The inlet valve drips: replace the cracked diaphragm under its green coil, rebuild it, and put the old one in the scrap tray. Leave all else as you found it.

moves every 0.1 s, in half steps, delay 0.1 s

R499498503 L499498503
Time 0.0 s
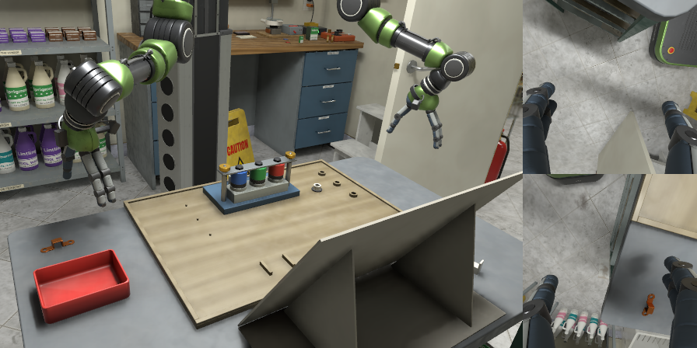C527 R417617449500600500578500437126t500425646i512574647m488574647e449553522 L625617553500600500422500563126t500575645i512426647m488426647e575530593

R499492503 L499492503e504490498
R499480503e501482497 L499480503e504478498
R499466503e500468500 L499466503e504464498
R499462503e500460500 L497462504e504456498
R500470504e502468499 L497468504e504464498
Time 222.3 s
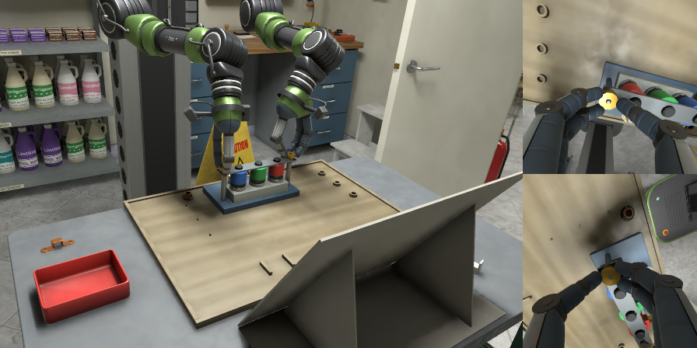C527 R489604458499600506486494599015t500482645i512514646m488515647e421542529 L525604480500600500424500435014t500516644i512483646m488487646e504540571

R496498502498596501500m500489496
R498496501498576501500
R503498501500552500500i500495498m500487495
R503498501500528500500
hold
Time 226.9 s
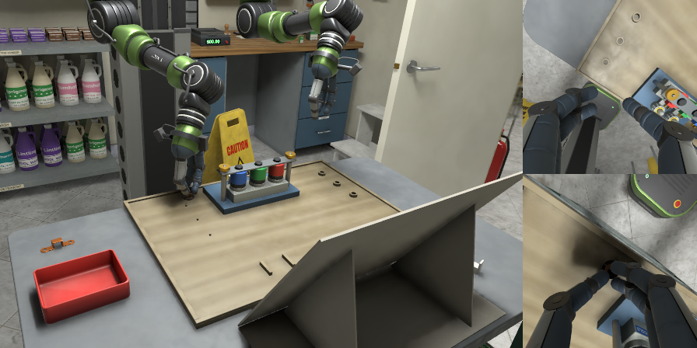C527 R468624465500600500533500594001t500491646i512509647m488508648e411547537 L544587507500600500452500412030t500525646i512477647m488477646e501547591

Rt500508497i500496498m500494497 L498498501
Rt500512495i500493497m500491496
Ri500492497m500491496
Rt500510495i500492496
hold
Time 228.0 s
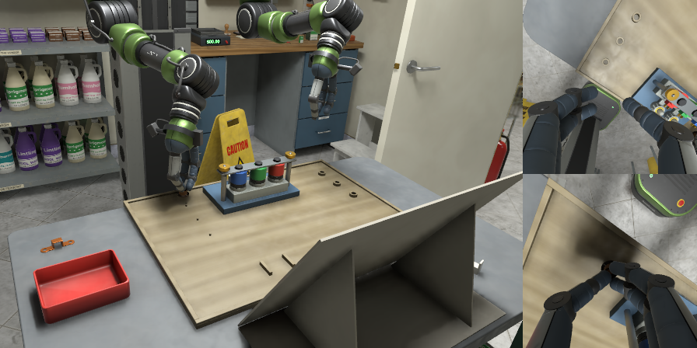C527 R465618458501600498532501595000t500493645i512508647m488506647e410547537 L544586507500600500452500412030t500525646i512477647m488477646e501547591

R452448394493498499500
R451452390492498497500
R451452390492496497500
R452454392493496499500
R452454392491496500500
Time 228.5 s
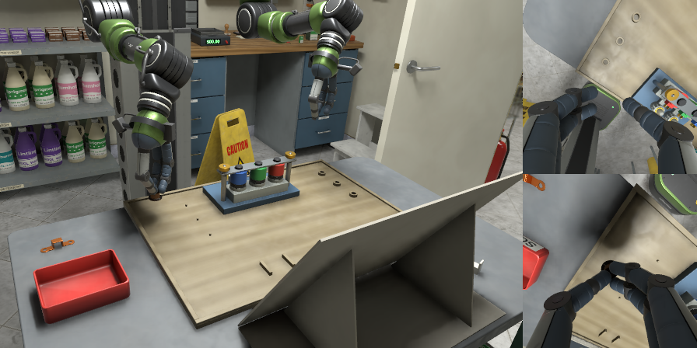C527 R455607434503600493530506595000t500493645i512508647m488506647e410545527 L544587506500600500452500412030t500525646i512477647m488477646e501547591

R452452392491498500500
R450452393492498497500
R451452390492498497500
R451454390492496497500
R452454394491496500500
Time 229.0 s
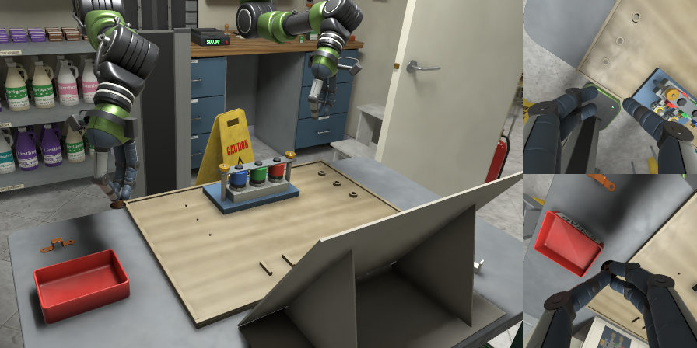C527 R446598412504599488528510595000t500493645i512508647m488506647e411539513 L543586506500600500452500412030t500525646i512477647m488477646e501547591

R453456400493496499500
R461462419493498499500
R472470440
R484482468
hold
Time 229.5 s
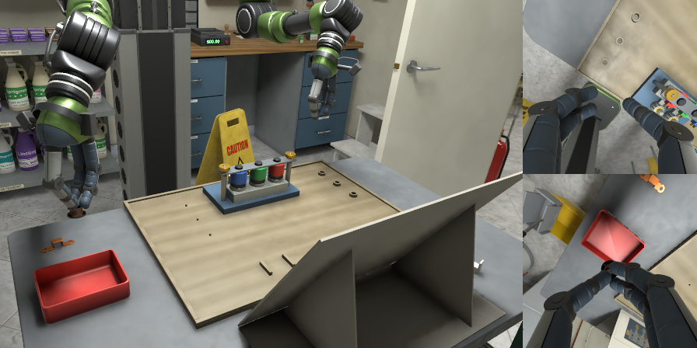C527 R437589390505599484526514595000t500493645i512508647m488506647e411530499 L543586506500600500452500412030t500525646i512477647m488477646e501547591

hold
hold
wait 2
R502498504
hold
hold
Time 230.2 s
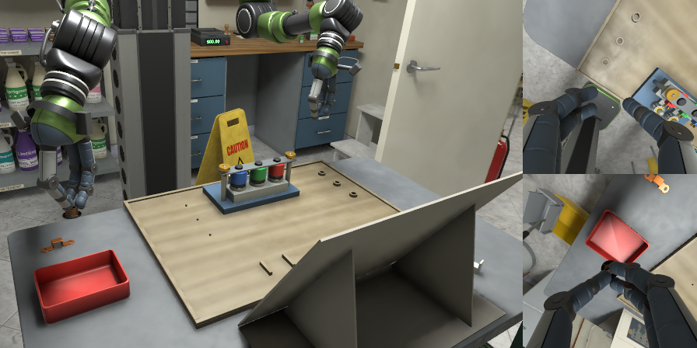C527 R436589389505598483526515595000t500493645i512508647m488506647e410529497 L543586506500600500452500412030t500525646i512477647m488477646e501547591

hold
R500498504
R500506504e501506497 L499508503e501508497
R499522503e501522497 L499524503e501524497
R499542503e503538496 L499542503e501540497
R499556503e502546495 L501556502e501550497
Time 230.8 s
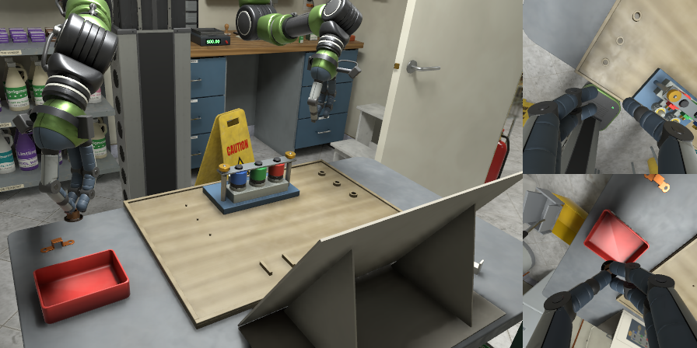C527 R436591389505598483526515595000t500493645i512508647m488506647e411530497 L543589507500600500452500412030t500525646i512477647m488477646e501549591

R501560502e502548495 L501562502e501552497
R501556502e503548496 L499558503e501552497
R499552503e503548496 L499552503e501552497
R499548503e501548497 L499548503e501550497
R499538503e501548497 L499540503e502550495
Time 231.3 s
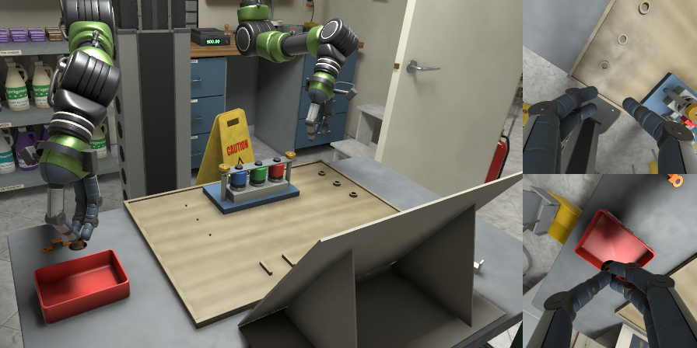C527 R436604389505598483526515595000t500493645i512508647m488506647e411542497 L543602506500600500452500412030t500525646i512477647m488477646e501560591

R499522503e501536497 Le504536494
hold
hold
L499500503
hold
hold
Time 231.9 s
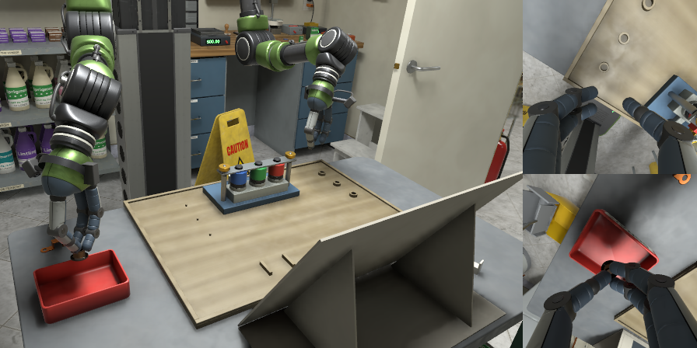C527 R436608389505598483526515595000t500493645i512508647m488506647e411549497 L543606506500600500452500412030t500525646i512477647m488477646e501567591

R503512489
R507528478
R506546477
R505556484498500501500
R503556492
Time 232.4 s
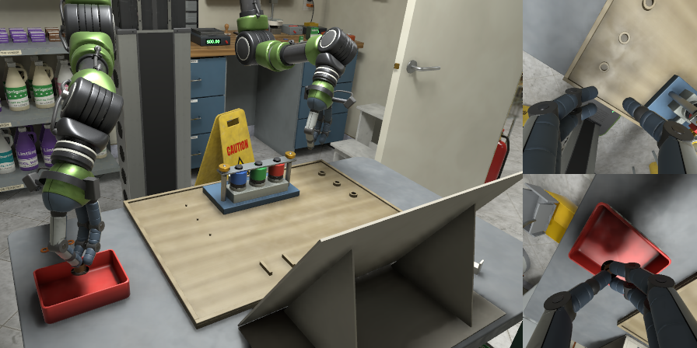C527 R437614385505599484526515595000t500493645i512508647m488506647e412545493 L543606506500600500452500412030t500525646i512477647m488477646e501567591

R502546499
R499534503
R498524505
hold
hold
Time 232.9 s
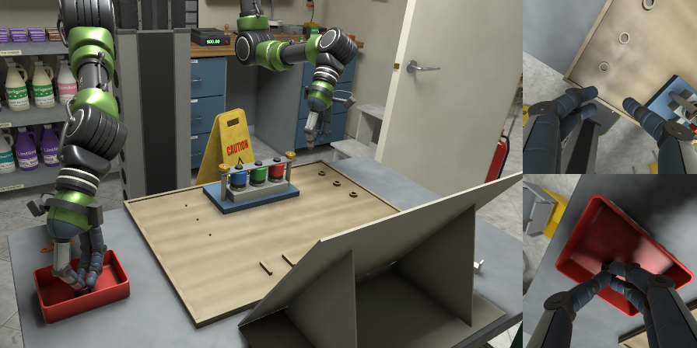C527 R438623384505598483526515595000t500493645i512508647m488506647e414538487 L543606507500600500452500412030t500525646i512477647m488477646e501567591

R499498503
hold
hold
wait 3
R498494505
hold
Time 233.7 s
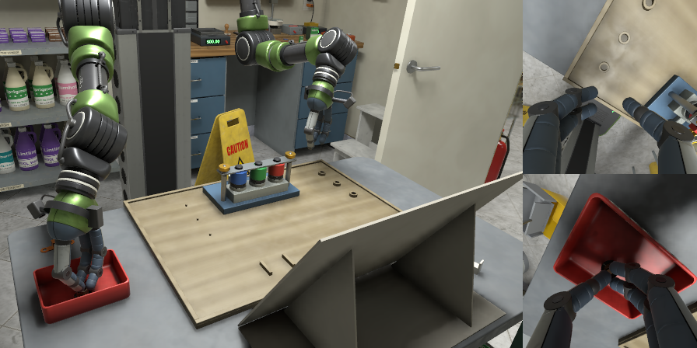C527 R438624384504598483526516595000t500493645i512508647m488506647e414537486 L543606506500600500452500412030t500525646i512477647m488477646e501567591

hold
R498496505
hold
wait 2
Rt500505497i500496498m500495497
Rt500497499i500502499m500503498
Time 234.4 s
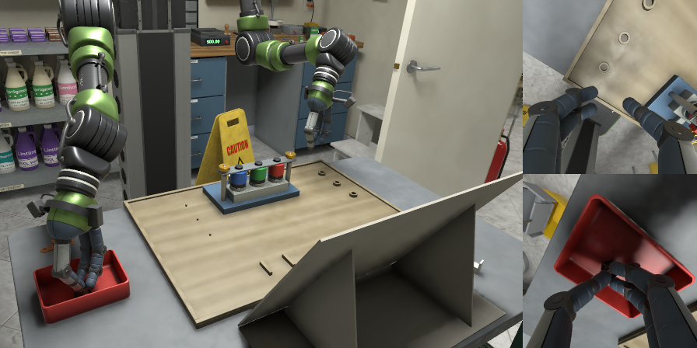C527 R438624384504598483526516595000t500493645i512508647m488506647e414538487 L543606506500600500452500412030t500525646i512477647m488477646e501567591

Rt500491501i500507500m500509499
Rt500490501i500508500m500510500
Ri500506501
Rt500497501m500503501
hold
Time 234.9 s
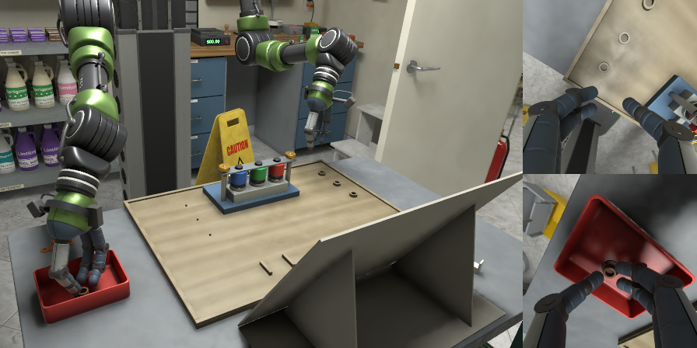C527 R438624384504598483526516595016t500483646i512515647m488516647e414538487 L543606506500600500452500412030t500525646i512477647m488477646e501567591

R498494505
R498486505
R498476505
R497456504
R499438503
R500430504
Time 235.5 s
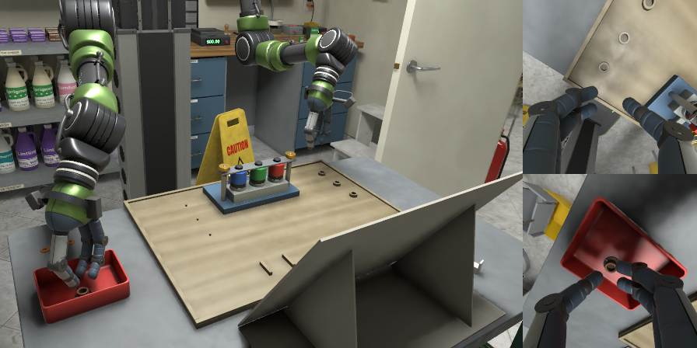C527 R437621385504598483526516595015t500483646i512516647m488516647e413541489 L543606506500600500452500412030t500525646i512477647m488477646e501567591

R500432504
R500454504
hold
hold
hold
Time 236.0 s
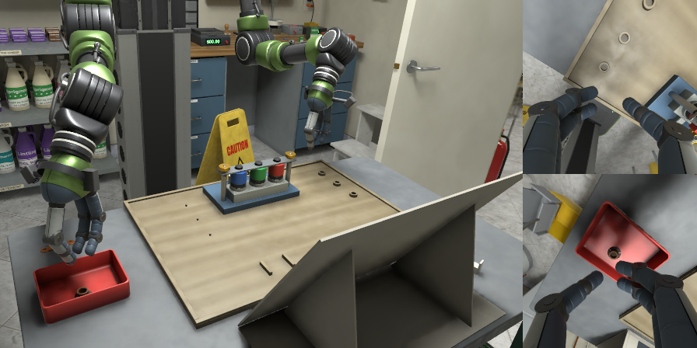C527 R437609385504598483526516595015t500483646i512516647m488516647e412545493 L543606507500600500452500412030t500525646i512477647m488477646e501567591

hold
hold
hold
R498498501
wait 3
R495484521503500501500t500497500i500504500m500503500
R489470544508500503500t500488500i500512500m500512500
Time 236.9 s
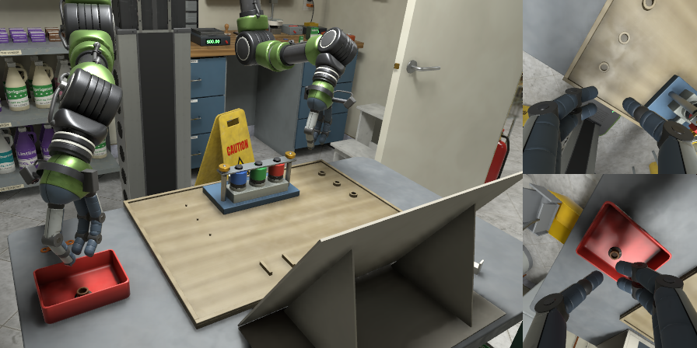C527 R437609385504598483526515595016t500483646i512516647m488516647e412545493 L543606506500600500452500412030t500525646i512477647m488477646e501567591

R483452572513500503500t500480500i500520500m500520500
R478440588517500503500t500476500i500524500m500524500
R476434598518500504500
R475436596519498506500t500491499
R478448581518498504500
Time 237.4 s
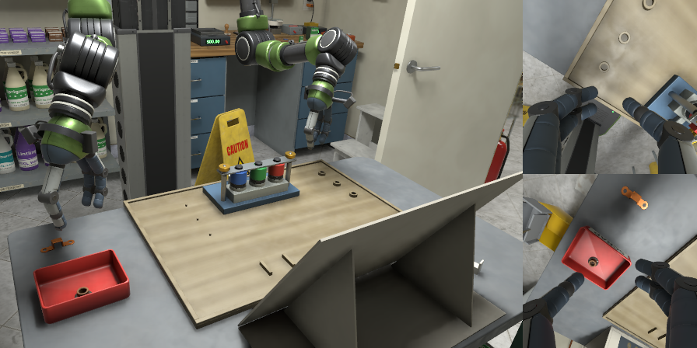C527 R433598401502600492526507596066t500458646i512541647m488540647e409553503 L543606507500600500452500412030t500525646i512477647m488477646e501567591

R484462560515500503500
R490478537
hold
hold
hold
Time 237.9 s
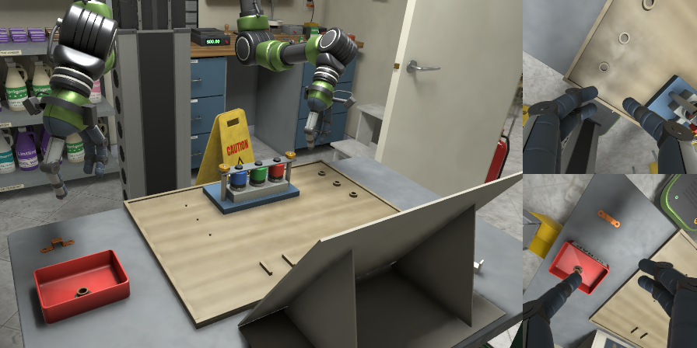C527 R430592411500600500526500597069t500456645i512543647m488542647e407557508 L543606506500600500452500412030t500525646i512477647m488477646e501567591

hold
hold
hold
hold
hold
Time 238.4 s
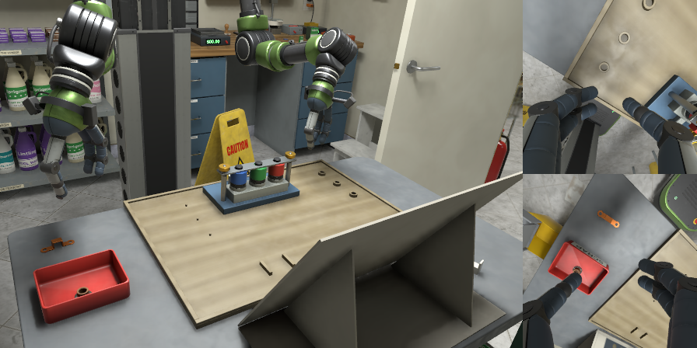C527 R430592411500600500526500597070t500456645i512543647m488542647e407557508 L543606507500600500452500412030t500525646i512477647m488477646e501567591

hold
hold
hold
hold
hold
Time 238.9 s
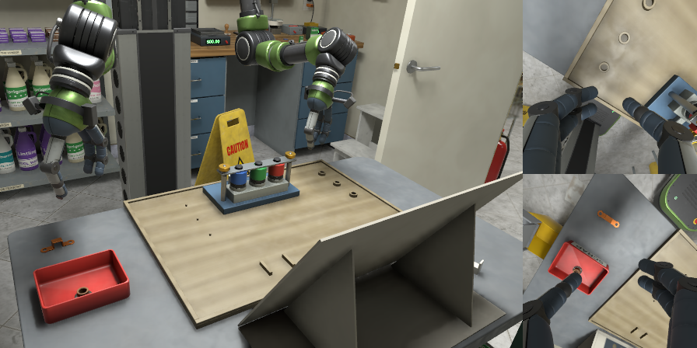C527 R430592411500600500526500597070t500456645i512543647m488542647e407557508 L543606507500600500452500412030t500525646i512477647m488477646e501567591

done
